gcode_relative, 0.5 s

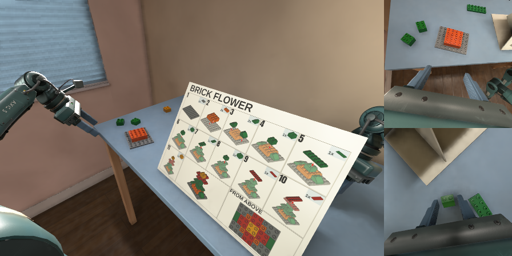R 557 -153 37, -22 28 -93, 79 61 0, 45. L 472 588 94, 43 -34 -83, -61 -79 0, 78. Base. Head 24 31. Camera 111 36 428, 78 35 -52, 41 -91 0

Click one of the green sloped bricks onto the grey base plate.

T1 G91 G1 X-0.8 Y-0.8 Z-11.6 A-0.1 B0.2 C0.0 S44.9
